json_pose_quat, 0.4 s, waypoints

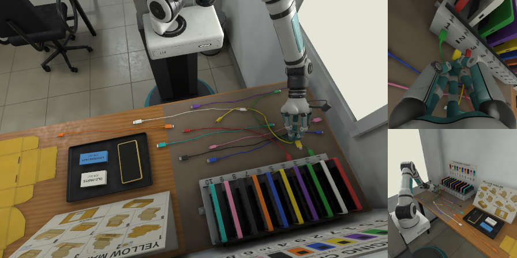R 616 391 869, 80 -13 -59, -27 -95 -15, 2, tips 0 -11 149, 16 -7 144, 8 3 148, -1 7 150, -7 -2 151. Base. Camera 808 -36 1599, -38 6 -92, 20 98 -2
{"arm": {"position": [0.616, 0.391, 0.869], "rotation": [0.007, -0.877, 0.156, -0.453], "gripper": 0.002, "thumb": [0.000, -0.011, 0.149], "index": [0.016, -0.007, 0.144], "middle": [0.008, 0.003, 0.148], "ring": [-0.001, 0.007, 0.150], "little": [-0.007, -0.002, 0.151]}, "base": [0.000, 0.000, 0.000]}

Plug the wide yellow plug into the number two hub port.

{"arm": {"position": [0.621, 0.391, 0.865], "rotation": [0.020, -0.876, 0.157, -0.456], "gripper": 0.000, "thumb": [0.000, -0.001, 0.143], "index": [0.015, -0.005, 0.143], "middle": [-0.002, -0.003, 0.143], "ring": [0.004, -0.006, 0.144], "little": [0.006, 0.003, 0.144]}}
